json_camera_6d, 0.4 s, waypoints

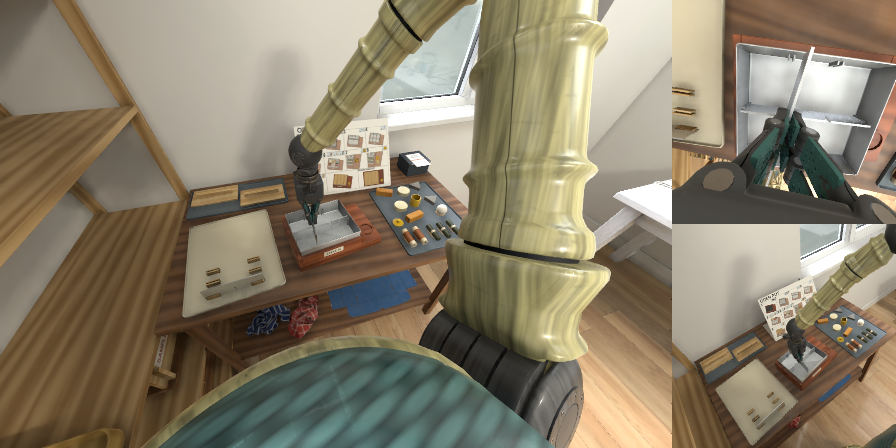R -82 -25 744, -1 70 71, 97 -17 18, 2. Head -33 46. Camera 651, 0 -70 -72
{"arm": {"position": [-0.082, -0.025, 0.744], "rotation": [-0.249, -0.692, 0.677, 0.968, -0.169, 0.183], "gripper": 0.002}, "head": [-0.570, 0.798]}

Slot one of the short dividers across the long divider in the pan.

{"arm": {"position": [-0.080, -0.019, 0.752], "rotation": [-0.390, -0.659, 0.643, 0.921, -0.269, 0.282], "gripper": 0.000}, "head": [-0.568, 0.798]}
